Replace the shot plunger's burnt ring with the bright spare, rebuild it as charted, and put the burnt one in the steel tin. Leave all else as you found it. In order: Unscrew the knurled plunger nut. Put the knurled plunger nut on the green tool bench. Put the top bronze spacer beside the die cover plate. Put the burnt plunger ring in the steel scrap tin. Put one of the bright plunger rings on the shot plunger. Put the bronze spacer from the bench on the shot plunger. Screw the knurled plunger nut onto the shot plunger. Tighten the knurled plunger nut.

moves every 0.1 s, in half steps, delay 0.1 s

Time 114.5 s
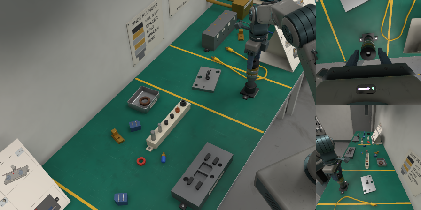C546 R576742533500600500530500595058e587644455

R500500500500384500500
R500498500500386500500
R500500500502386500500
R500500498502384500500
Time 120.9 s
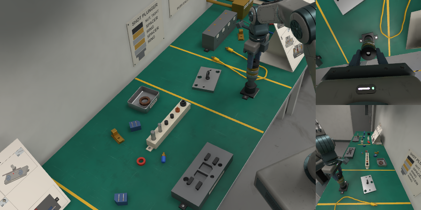C546 R576743533500600500586500551045e589644455

R498500502498566502500
R498502502498552502500e453516489
R498500502498534502500e446520488
R498500502500514502500
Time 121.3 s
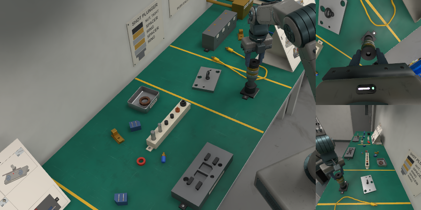C546 R577743533500600500599500515045e581646453

hold
R498500502500500500500
hold
hold
R498500502500476500513e494502499
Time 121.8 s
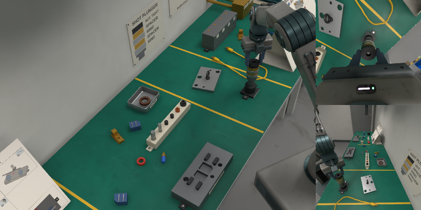C546 R577743533500600500599500512045e580647453

R498500502500450500500
R500502500500420500500
R502500500500398500500
R502500498500388500500
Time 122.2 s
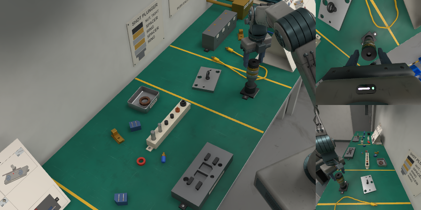C546 R576743533500600500580500560058e583646454

R500500498502386500500
R500500500502384502500
R500498500500384502500
R500498500500384500500
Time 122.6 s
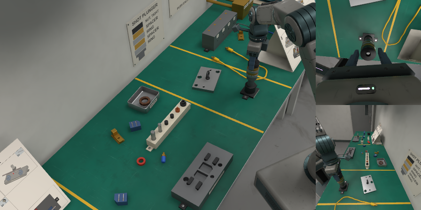C546 R576743533500600500509500600058e589644455

R500498500502386500500
R500500500502386500500
R500500500500386500500
R500500500500384500500
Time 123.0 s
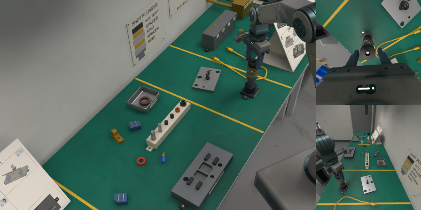C546 R576743533500600500433500574058e595643457

R500500500502384500500
R500500500502384500500
R500500500500386498500
R500500500500386498500
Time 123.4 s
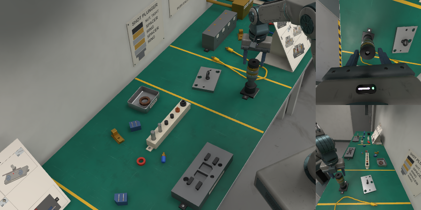C546 R576743533500600500400500499058e599642458

R500500500500386500500
R502500500500384500500
R502500500500384500500
R500500500500384500500
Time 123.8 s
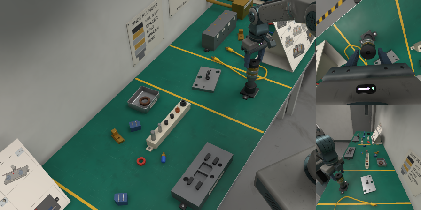C546 R576743533500600500433500425058e604642460

R500500500502386500500
R500500500502386500500
R500500498500386500500
R500500500500384500500
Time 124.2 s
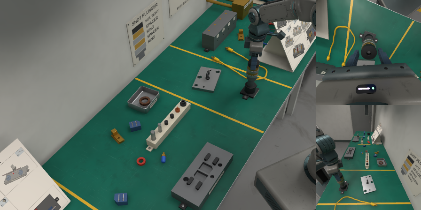C546 R576743533500600500500500400058e608642462

R500500500500384500500
R500498500500386500500
R500500500500386500500
R500500500502384500500
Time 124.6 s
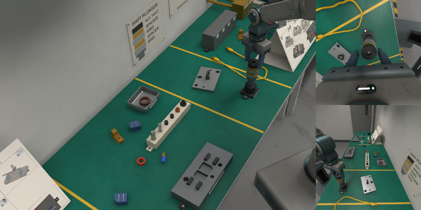C546 R576743533500600500574500433058e613643464

R500500500502384500500
R500500500500386500500
R500500500500390500500
R500500500500410500500
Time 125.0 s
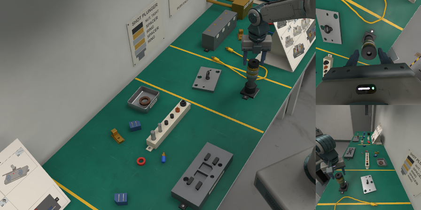C546 R576743533500600500600500509058e618644466

R502500498500434500500e525508511
R500502500500448500500e547518525
R502500500500466500500e547518525
R502498502
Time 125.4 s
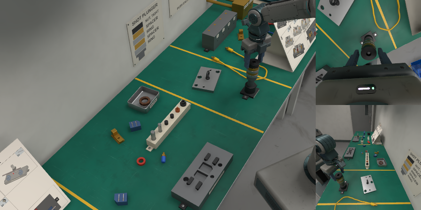C546 R576743533500600500583500555058e626647470

R498500500500498500500
R498500500
R500500500500502500460
R502500500500516500460e506502503
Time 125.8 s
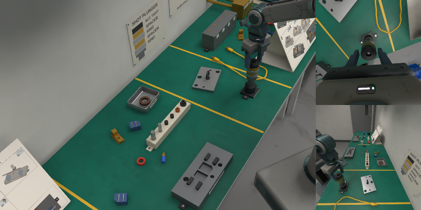C546 R576743533500600500583500556055e626647470

R500500500500538500490
R500500500500568500490e494498497
R500500500500592500490
R500500500500606500500
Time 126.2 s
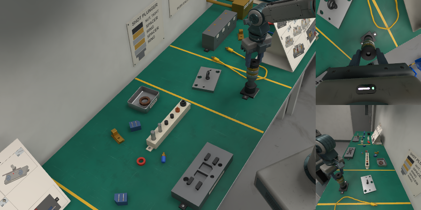C546 R576743533500600500597500524045e625646470

R498500500500610502500
R498500498500610502500
R498500500500608502500
R496500500500608502500
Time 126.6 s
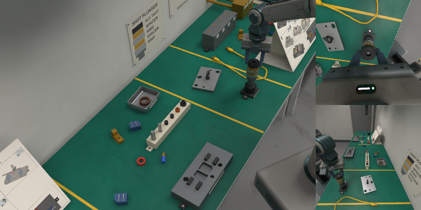C546 R577743533500600500580500440045e619644467

R496500500500610502500
R496500500500610502500
R496500500500608502500
R496500502500608500500
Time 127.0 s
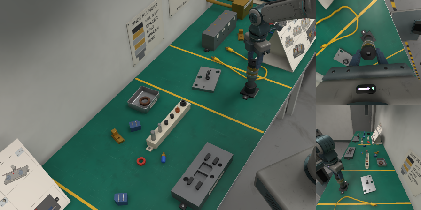C546 R577743533500600500523500403045e614643464

R494500503500608500500
R494500503500610500500
R494500505500610502500
R494500505500608502500
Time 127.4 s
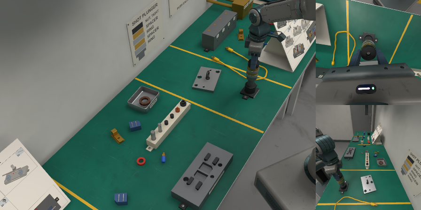C546 R577743533501600500447500415045e610642462

R494500505500608502500
R494500505500610502500
R497500506500610502500
R497500506500608502500
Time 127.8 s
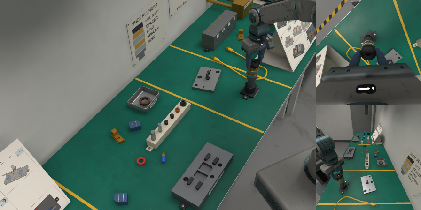C546 R577743532500600500403500477045e605642460

R497500506500608502500
R497500506500610502500
R497500506500610500500
R499500506500610500500
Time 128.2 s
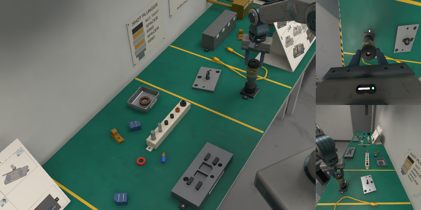C546 R576743532500600500415500553045e601642459

R499500506500608500500
R499500506500598500500
R500500504500586500500
R500500504500574500500
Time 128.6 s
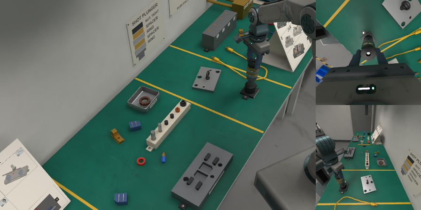C546 R576743533500600500473500596045e597642458

R500500504500566500500
R500500504500562500500
R500500504500560500500
R500500504500542500500
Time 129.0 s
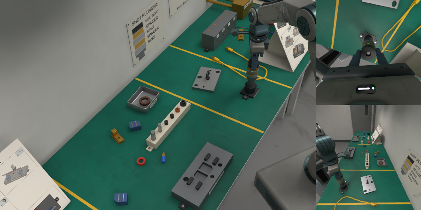C546 R576743533500600500521500598045e594643457

hold
hold
R500500502500516500500
R500500502500530500500
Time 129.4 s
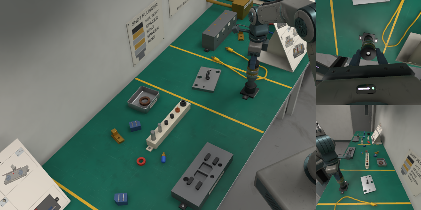C546 R576743533500600500534500594045e594643456

R500500502500536500500
R502500502500536500500
R500500502500524500500
hold
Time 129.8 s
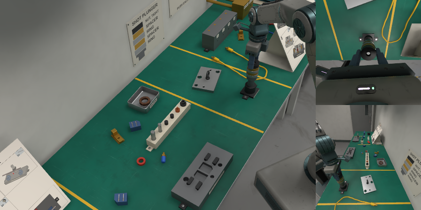C546 R576743533500600500554500584045e592643456

hold
R500500502500504500521
hold
hold
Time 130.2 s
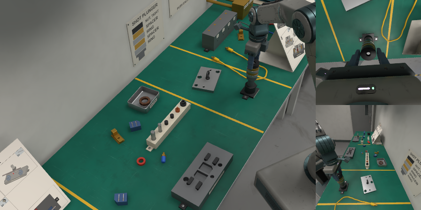C546 R576743533500600500556500583066e592643456

R500500498
R500498498500500500540
R500486500500500500540
R502470500500500500514
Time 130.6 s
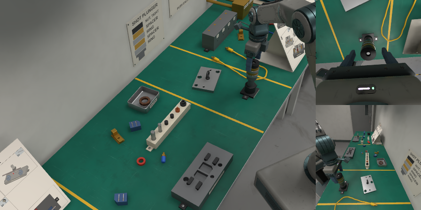C546 R576743533500600500557500582106e592643456

R502446496504500502500
R503428492509500505500
R505420487517500506500
R508422485523500507500
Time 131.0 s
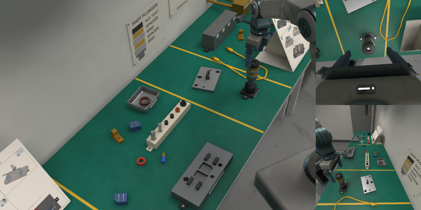C546 R577729532497600507557496582110e598638448

R506424483527500511500
R508430481525500511500
R506448485521500508500
R503468492513500505500
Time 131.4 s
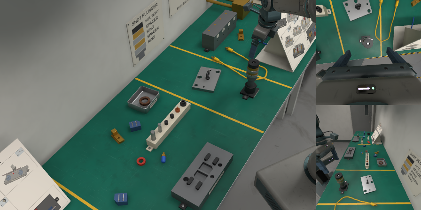C546 R578715529491597523557486581110e609632433

R500486496506500501500
R500496500
hold
hold
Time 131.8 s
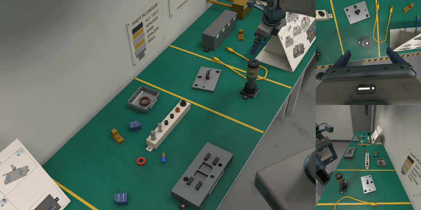C546 R578713528490596528557483580110e611631431

hold
hold
hold
hold
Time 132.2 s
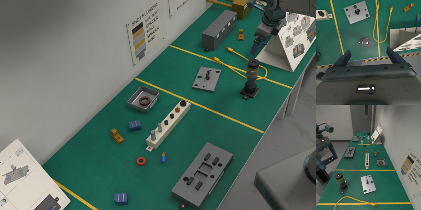C546 R578713528490596528557483580110e611631431

hold
hold
hold
hold
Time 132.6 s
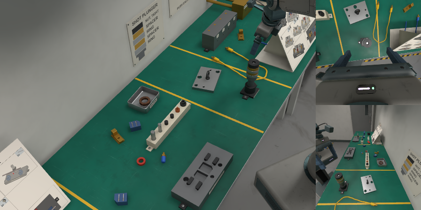C546 R578713528490596528557483580110e611631431

done
